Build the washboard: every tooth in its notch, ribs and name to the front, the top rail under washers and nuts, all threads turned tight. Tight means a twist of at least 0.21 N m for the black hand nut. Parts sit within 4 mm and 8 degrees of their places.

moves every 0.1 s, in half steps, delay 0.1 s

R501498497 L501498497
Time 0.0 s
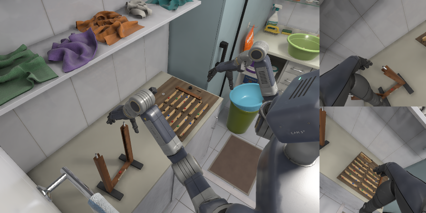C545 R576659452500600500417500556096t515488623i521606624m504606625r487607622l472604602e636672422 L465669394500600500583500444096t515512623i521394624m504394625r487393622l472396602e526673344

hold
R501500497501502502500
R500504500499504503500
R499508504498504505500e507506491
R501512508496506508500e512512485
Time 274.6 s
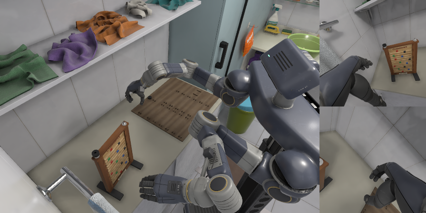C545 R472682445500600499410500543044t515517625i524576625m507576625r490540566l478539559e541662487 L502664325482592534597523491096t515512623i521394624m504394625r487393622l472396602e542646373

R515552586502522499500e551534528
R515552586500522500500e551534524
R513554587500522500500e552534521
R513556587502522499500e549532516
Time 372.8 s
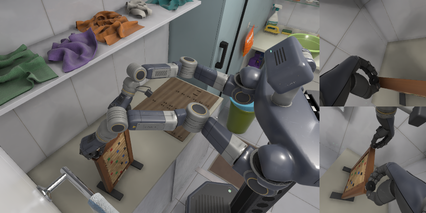C545 R460679407500600500431500428020t514529624i524564625m506563626r490541556l478541551e537649472 L437679365500600500600500509019t517470624i524437625m506435625r490459557l478459552e536648385

Rr499502499
hold
R503496497500502500500
R503496497500510500500
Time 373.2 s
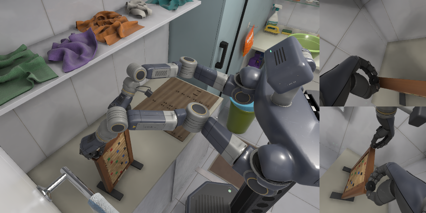C545 R460679407500600500430500428020t514529624i524564625m506563626r490543556l478542551e537649472 L437679365500600500600500509019t516470624i524437625m506435625r490458556l478458551e536648385

R503496497501526502500 L501498497500508500500
R503496497503556501500 L501498497500532500500
R503496497502582499500e508450497 L501498497500556500500
R503496497500594500500 L501498497500578500500
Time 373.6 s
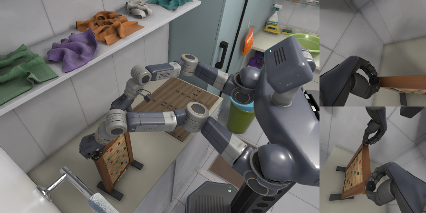C545 R460679407500600501412501452020t513529624i524564625m506564626r490543556l478542551e538647473 L437679365500600500600500493019t516471624i523437625m506435625r490458556l478458551e535647384

R503496497500590500500t508528490i497486496 L501498497500590500500e452466439
R501496497501572502500 L501498497500594500500
R502496499501550502500e490474466 L501498497501584502500t497473490m500511496r500499499
R502496499500526500500t512528489m499483492 L502496499503548501500
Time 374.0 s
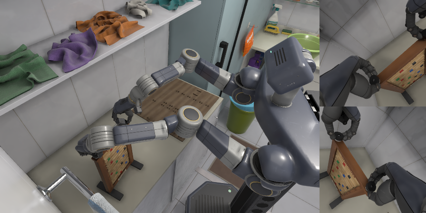C545 R460679407500600500400500508020t509529624i523563625m506564626r490543556l478542551e537637467 L437679365500600500575500434019t519471624i523436625m506436624r490458556l478458551e527641373

Rt514529489 L503496501502516499500t492473489m500509496
hold
R501496504t516529489
Lt491474489
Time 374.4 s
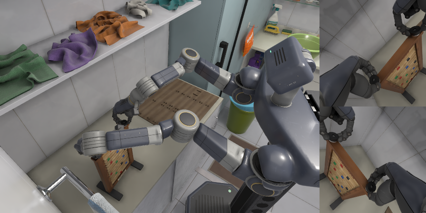C545 R460679406500600500401500515020t509529624i523563625m506564626r490543556l478542551e536635465 L437679365500600501566500425019t520470624i523436625m505436625r490457556l478458551e523640367

hold
hold
Rt516530489m499484493 L505498502498504501500t490475489i499513496m501511495
L504498501498510501500
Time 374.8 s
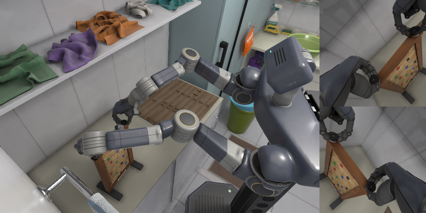C545 R460679406500600500401500515020t510528624i523563625m506564626r490543556l478542551e536635465 L437679365500600500566500425019t519469624i523435625m505435625r490457556l478458551e523640367

L503498501500524500500
L503498501502530499500t493474490i498511497
L504498501500520500500
Rt515530488i498487495 L504498501
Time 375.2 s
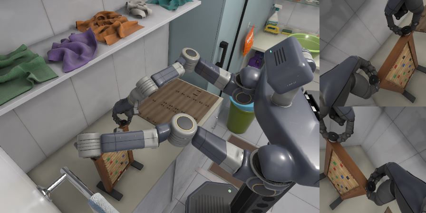C545 R460679406500600500401500515021t512528624i523563625m506564626r490543556l478542551e536635465 L437679365500600500554500416020t516470624i524436625m506435625r490457556l478458551e521640363

hold
hold
Rt510521494i498491497m500490496 L503498501500500500500t496483494i499507497m500508497
Rt497504499i499498500m500498499 L503498501500498500500t499496499i500502500m500502500
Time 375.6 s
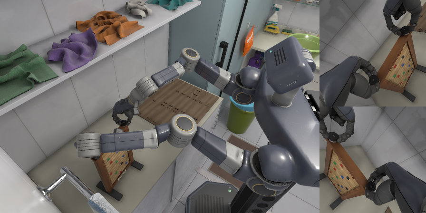C545 R460679406500600500401500515019t521529624i524563625m505563626r490543556l478542551e536635465 L437679365500600500553500416020t516470624i524436625m506435625r490457556l478458551e520640362

Rt492498500i500502500m500501500 L504498501500494500500t500501500i500499500m500499500
Rt493497500i500503500m500503500 L504498501500484500500t499502500i500498500m500497500
R504498505502492499500t495497500i500504500m500504500 L504498501500454500500t499503500i500496500m500496500e525500544
R503500503500478500500t497496499i500506500m500505500r500499501l500500501 L503498501500424500500t499506500i500495500m500495500r500500501l500500501
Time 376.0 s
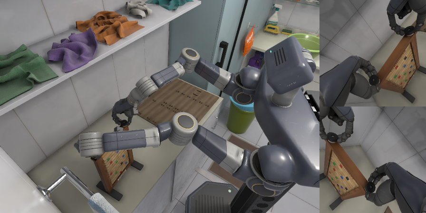C545 R460679406500600500401500515026t515524625i524565625m506566626r490543556l478542551e536635465 L437679365500600500563500422024t517472624i524434625m506432625r490457556l478458551e522640365

R505500502500448500500t499496499i500506500m500505500r500498504l500499504 L505498502500412500500t499505500r500501504l500501504
R504500501500422500500t501498499i500504500l500499503 L504498501498414501500i500497500m500499500r500503505l500501503e544524561
R502500499500410500500t502500500r500498506l501498505 L502498499498444501500t499501500r500502506l501502505
R501498497500414500500r500500504l501500503e498548513 Lr500500504l500500503
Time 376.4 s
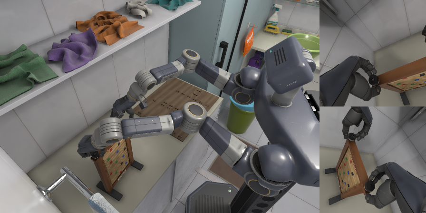C545 R461679407500600501404501471035t514521624i524571625m506571626r490541559l478541554e538640471 L437679365500600500596500473034t516477624i524429625m506428625r490459560l478459554e532643380

R501498497498446501500m501500499r500500504l500500503 L501500496500496500500r500500504l500500503
Rr500500502l500500502 Lr500500502l500500502
Rt500501500r500500502 Lr500500502
R504498499r500500502l501500501 Lr500500502
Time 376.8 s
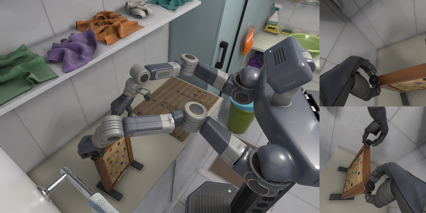C545 R460679407500600500419500442035t515522624i524571625m507571625r490541564l478540558e538647473 L437679365500600500597500477034t515478624i524429625m506429625r490460564l478460558e533644381

Rl501500501 Ll501500501
hold
Rr500499501l500499501
R504500499 Ll500501501
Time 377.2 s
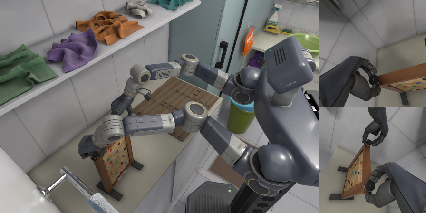C545 R460679407500600500419500442034t515522624i524571625m507571625r490541565l479540559e538647473 L437679365500600500597500477034t515478624i524429625m506429625r490460566l479460559e533644381

R504500499 L504498499
hold
hold
hold
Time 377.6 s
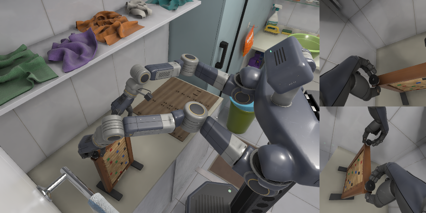C545 R460679407500600500419500442034t515522624i524571625m507571625r490540566l478539560e538647473 L437679365500600500597500477034t515478624i524429625m506429625r490460566l478461560e533644382

R503498497t500504500i500495500m500496500 L499498498t500495500i500505500m500505500
R504498494 L499498496
Rt500504500i500495500m500496500 Li500505500m501505500
Rt500504500i500495500m500496500 L501498497500502500500t499496500i500505500m501505500
Ri500495500m500496500 Lt499501500i500505500m501500500
